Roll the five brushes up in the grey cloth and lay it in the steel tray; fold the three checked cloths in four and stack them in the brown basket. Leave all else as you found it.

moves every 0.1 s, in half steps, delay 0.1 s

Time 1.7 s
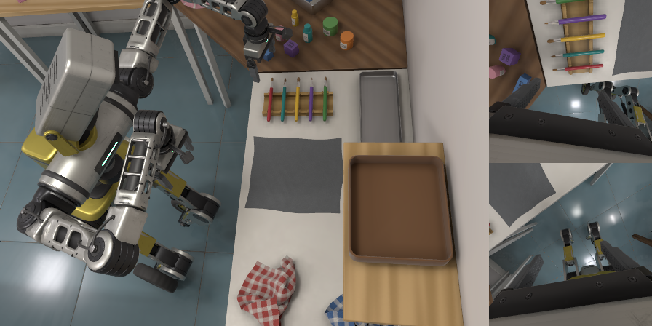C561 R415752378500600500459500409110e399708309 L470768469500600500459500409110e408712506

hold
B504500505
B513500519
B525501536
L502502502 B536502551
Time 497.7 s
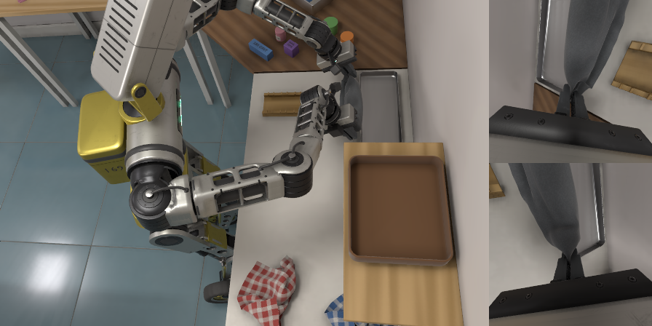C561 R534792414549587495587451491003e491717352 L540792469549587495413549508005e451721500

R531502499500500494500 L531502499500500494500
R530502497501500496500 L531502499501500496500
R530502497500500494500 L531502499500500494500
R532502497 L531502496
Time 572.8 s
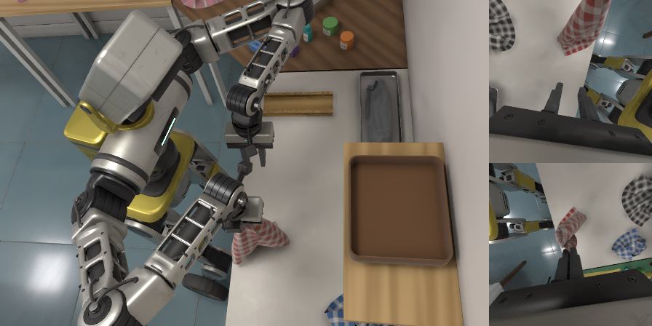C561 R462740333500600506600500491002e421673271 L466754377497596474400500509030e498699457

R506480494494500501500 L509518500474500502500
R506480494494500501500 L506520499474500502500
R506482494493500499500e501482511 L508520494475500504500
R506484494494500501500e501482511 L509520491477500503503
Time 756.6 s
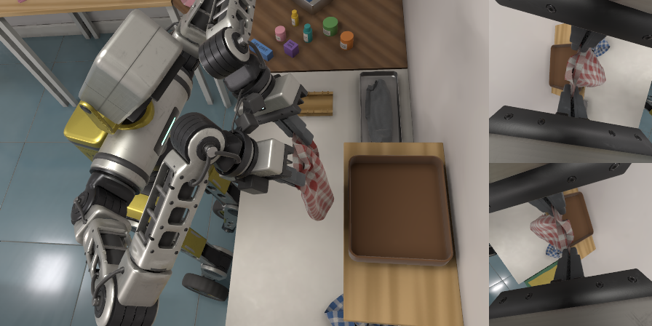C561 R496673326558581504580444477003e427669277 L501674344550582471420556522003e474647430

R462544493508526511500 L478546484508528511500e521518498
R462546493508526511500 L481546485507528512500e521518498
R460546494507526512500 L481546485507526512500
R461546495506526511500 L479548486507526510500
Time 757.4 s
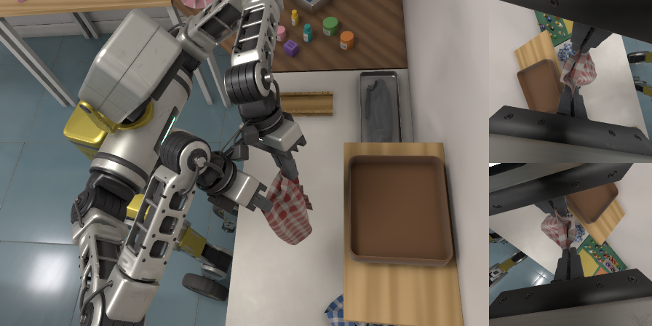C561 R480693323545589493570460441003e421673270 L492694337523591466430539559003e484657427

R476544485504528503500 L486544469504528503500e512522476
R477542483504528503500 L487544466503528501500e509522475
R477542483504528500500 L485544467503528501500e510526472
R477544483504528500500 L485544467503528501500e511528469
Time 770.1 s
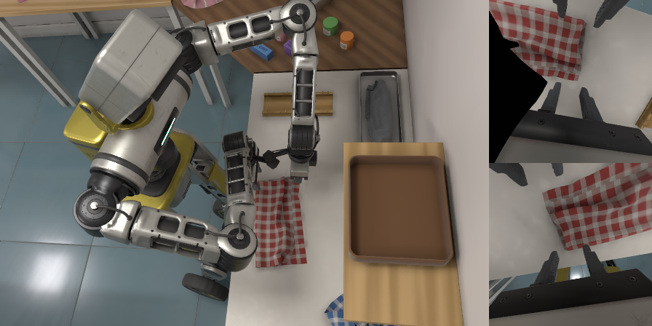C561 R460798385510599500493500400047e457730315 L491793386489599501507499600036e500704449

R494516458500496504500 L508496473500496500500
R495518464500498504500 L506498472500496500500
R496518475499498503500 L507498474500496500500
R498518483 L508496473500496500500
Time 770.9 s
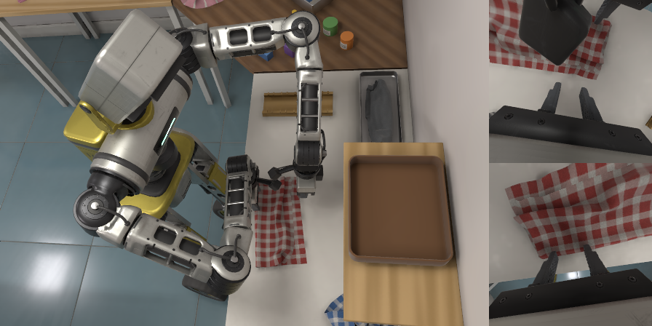C561 R459806374506600500496500400050e453733304 L494792374489599501502499600036e501704438

R500514500501500502500e502500504 L504498482
R500508500 L503498489499498498500
R500504500 L503500494
L501500497
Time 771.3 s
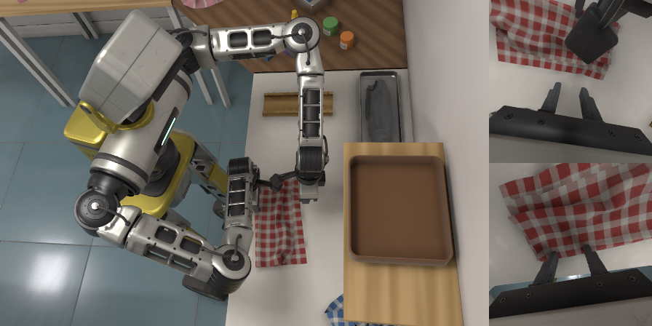C561 R459808374505600500496500400050e453733305 L495791370490599500499499600036e501705434

hold
hold
hold
R500494500
R499484498
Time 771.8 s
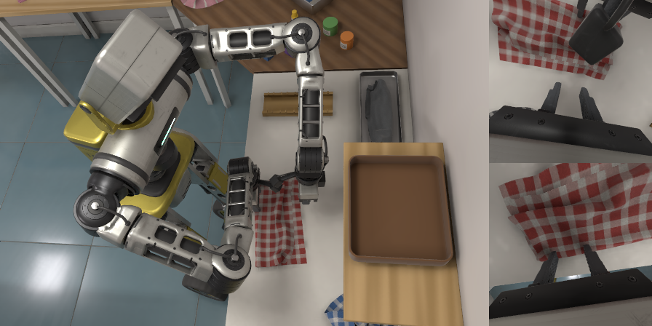C561 R459808374505600500496500400050e454733305 L495791370490599500499500600036e501705434

R500474491499500498500
R500470479
R499476464
R499488451498498501500
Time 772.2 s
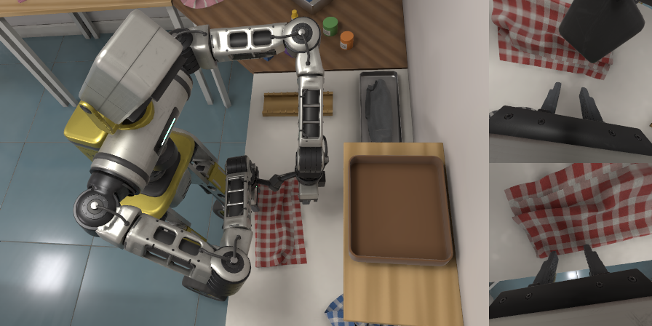C561 R459803371506600500496500400050e453729300 L495791370490599500499500600036e501705434

R500496441498496501500
R501500438500496500500
R501502438500496500500
R500502439e470478448
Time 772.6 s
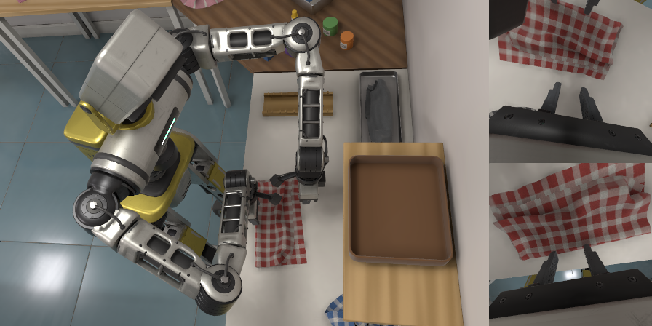C561 R459802360506600499498500400050e449727291 L495791370490599500499500600036e501705434

R499502437500498500500e469474451
R500500439500496500500e465478451
R500502441e463486456
R501502445500498500500e465482460
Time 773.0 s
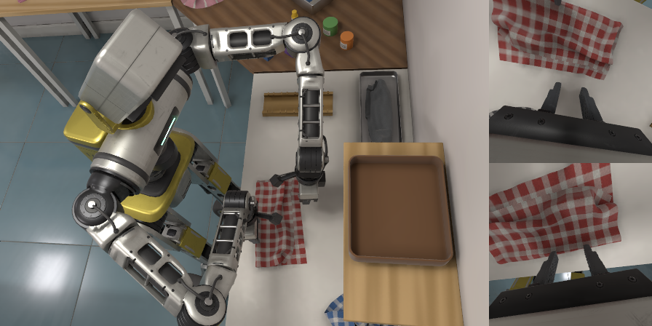C561 R459802347506600500501500400050e442722280 L495791370490599500499500600036e501705434

R500506457500498500500e471490470
R498512471e482496483
R500518487e494506497
R500520496
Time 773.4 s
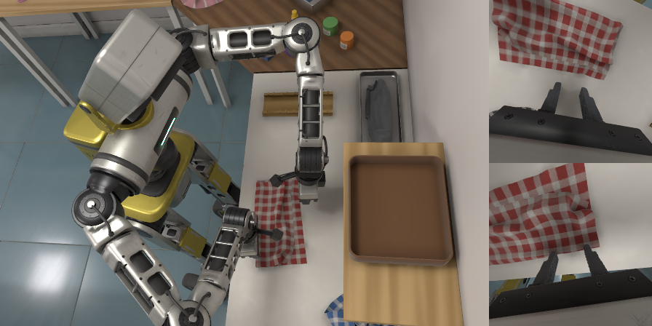C561 R459803337506600500502500400050e436720274 L495791370490599500499500600036e501705434

R500520500
R500518500
R500516500
R500510500
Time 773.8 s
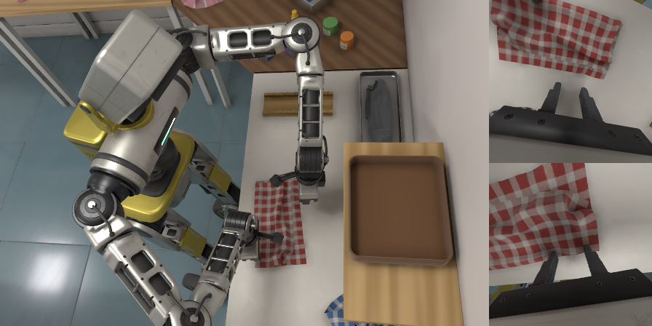C561 R459808337506600500502500400050e436723274 L495791370490599500499500600036e501705434

hold
hold
hold
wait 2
R500500500501496502500
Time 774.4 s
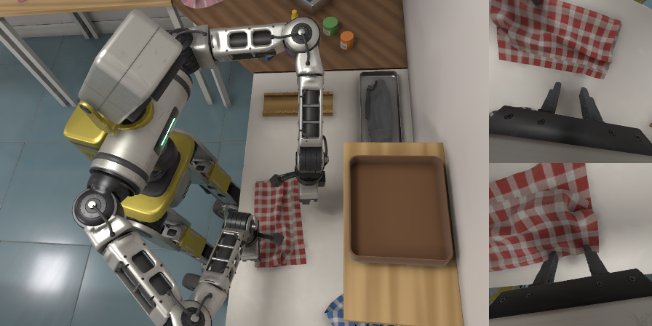C561 R459808337506600500502500400050e436723274 L495791370490599500499500600036e501705434

R502492499501492502497
R505482497500488500500
R507472496500484500497
R511468494500480500500
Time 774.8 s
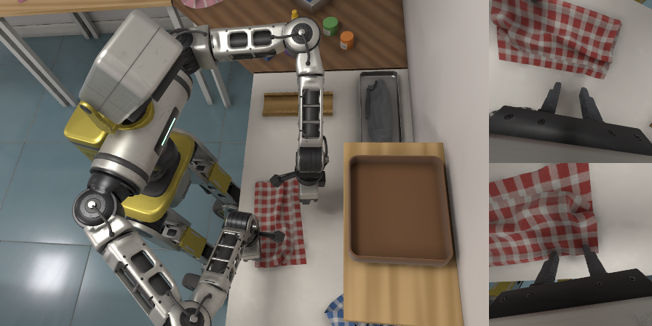C561 R460805336505600500511500401044e436720274 L495791370490599500499500600036e501705434

R513468491501474502500
R516474492503470501500
R516482492502468499500
R518488491502466499500
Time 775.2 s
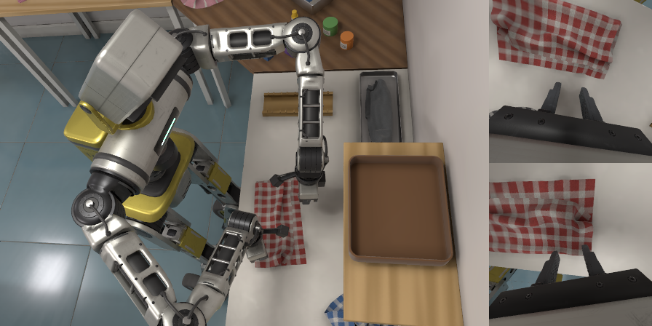C561 R463799334505600503532501405044e435715272 L495791370490599500499500600036e501705434

R518492491502466499500e502480499
R518494491500466500500e505480502
R518496491500466500497e502486499
R518496491502466499500e498488496
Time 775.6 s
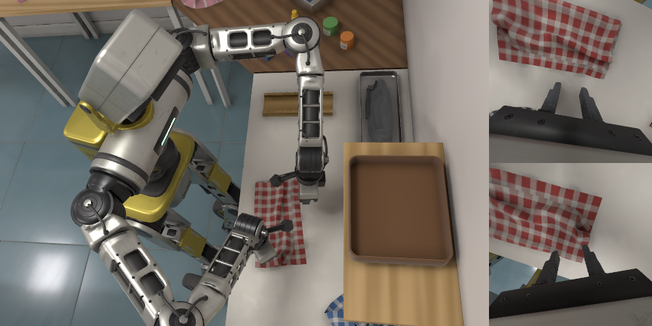C561 R467797332504600504556501417040e435711272 L495791370490599500499500600036e501705434

R517494489501468497500
R517494489501468497500
R518494491502466499500
R518494491502466499500
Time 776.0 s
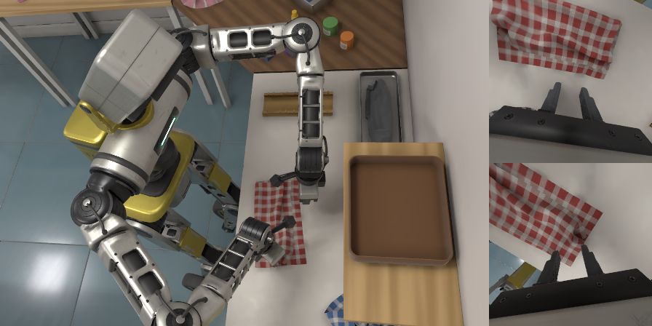C561 R470796330504600507575501433041e435709271 L495791370490599500499500600036e501705434

R518494491502466499497
R518496491502466499500
R516496492502466499500
R516494492501466497500
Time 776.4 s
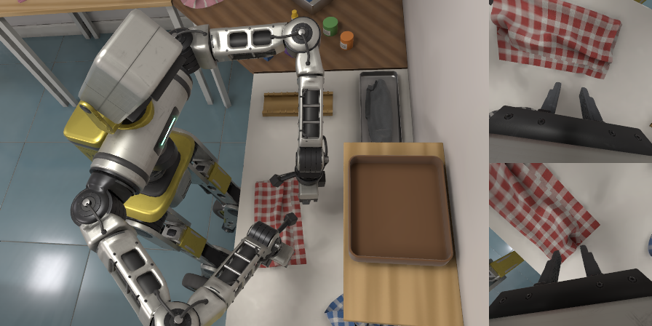C561 R474795328503600509588502452038e435708271 L495791370490599500499500600036e501705434

R518494491501466497500e504490503
R518494491500468500500e506486503
R516494492500470500500
R511496492502474499500
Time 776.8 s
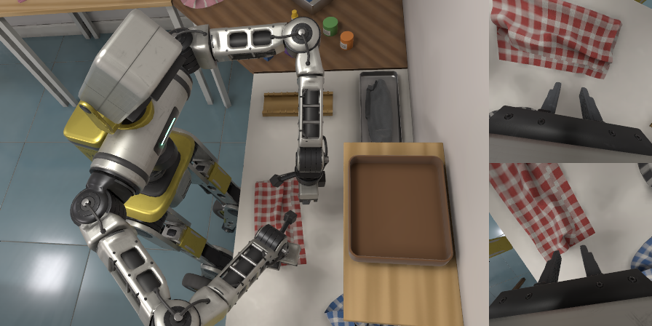C561 R477794326501600510597501475038e436706272 L495792370490599500499500600036e501705434

R511496492502478499500
R507498496500484500500
R506500499500490500500
R504500498
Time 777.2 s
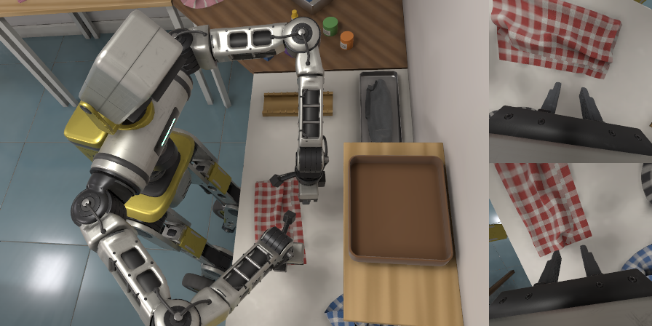C561 R479793325500599511599501490038e436706272 L495791370490599500499500600036e501705434

hold
hold
R496500502500504500500
R496500505500508500500 L499502498
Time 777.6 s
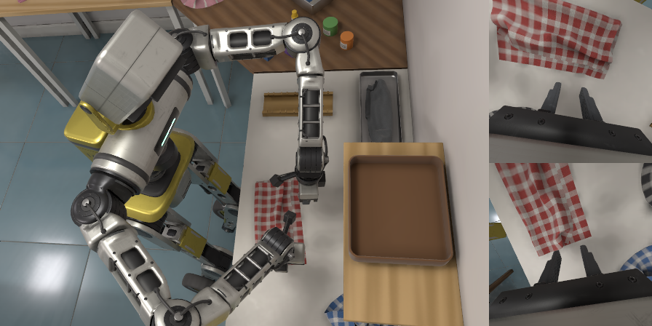C561 R480793325500599511600501491038e436706272 L495791370490599500499500600036e501705434

R493500508499514498500 L498502496
R488500511499520498500 L499504494
R483500516500526500500 L498504492
R482500517502530499500 L495506491
